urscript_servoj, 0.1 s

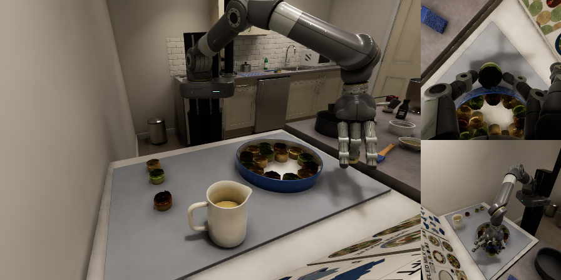R joints -33 59 22 60 -38 64 58, 599 539 123, 10 14 -98, 93 -36 4, 48, tips 0 -37 176, 30 114 165, 0 34 178, -30 118 163. Torso joints 859. Base. Camera 1183 153 435, -90 -9 -43, -8 100 -4
servoj([-0.5832, 1.0327, 0.3851, 1.0463, -0.6664, 1.1101, 1.0189])
rq_move(175)
set_thumb([0.000, -0.037, 0.176])
set_index([0.030, 0.114, 0.165])
set_middle([0.000, 0.034, 0.178])
set_ring([-0.030, 0.118, 0.163])
set_torso([0.859])
set_base([0.000, 0.000, 0.0000])

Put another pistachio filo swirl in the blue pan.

servoj([-0.5114, 0.9211, 0.3945, 1.2606, -0.6325, 1.0195, 1.0453])
rq_move(200)
set_thumb([0.000, -0.036, 0.176])
set_middle([0.000, 0.030, 0.177])
set_ring([-0.030, 0.116, 0.164])
set_base([0.000, 0.000, 0.0003])
